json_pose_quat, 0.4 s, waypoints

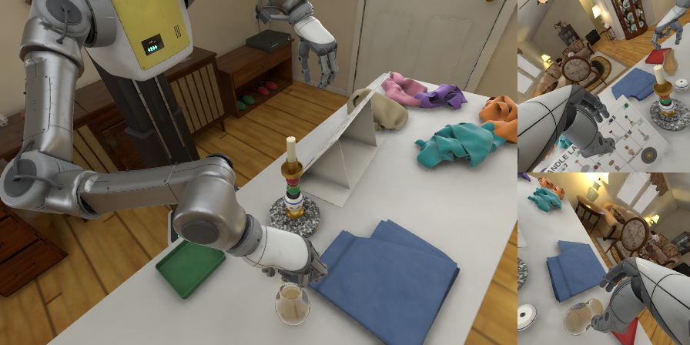R 729 -372 997, 0 0 -100, 92 39 0, 56, tips 13 15 134, 26 87 135, 7 87 135, -11 43 71. L 586 83 1144, 0 0 -100, -96 29 0, 38, tips 14 -24 134, 26 -77 135, 7 -78 135, -11 -44 71. Camera 848 -564 1492, -44 56 -70, 85 51 -12
{"right": {"position": [0.729, -0.372, 0.997], "rotation": [0.002, -0.551, -0.834, 0.000], "gripper": 0.056, "thumb": [0.013, 0.015, 0.134], "index": [0.026, 0.087, 0.135], "middle": [0.007, 0.087, 0.135], "ring": [-0.011, 0.043, 0.071]}, "left": {"position": [0.586, 0.083, 1.144], "rotation": [0.001, -0.594, 0.805, 0.001], "gripper": 0.038, "thumb": [0.014, -0.024, 0.134], "index": [0.026, -0.077, 0.135], "middle": [0.007, -0.078, 0.135], "ring": [-0.011, -0.044, 0.071]}}

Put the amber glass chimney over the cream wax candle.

{"right": {"position": [0.734, -0.382, 0.977], "rotation": [-0.002, -0.552, -0.834, 0.001], "thumb": [0.012, 0.015, 0.134]}, "left": {"thumb": [0.014, -0.023, 0.134]}}
